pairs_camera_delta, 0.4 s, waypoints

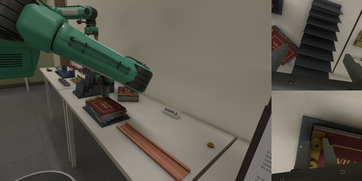R -195 27 915, -6 95 31, 88 19 -43, 23. L -312 -318 1017, -6 95 31, -71 -26 66, 110. Base. Camera 395, 6 -95 -31

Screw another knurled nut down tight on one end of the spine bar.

R: position x=-1 y=+1 z=+0 rotation rx=-2.9 ry=+45.8 rz=+14.9 grip=-23 | L: position x=+0 y=+0 z=+0 rotation rx=+0.1 ry=+0.0 rz=+0.0 | base forward=+0 left=+0 turn_left=+0.0
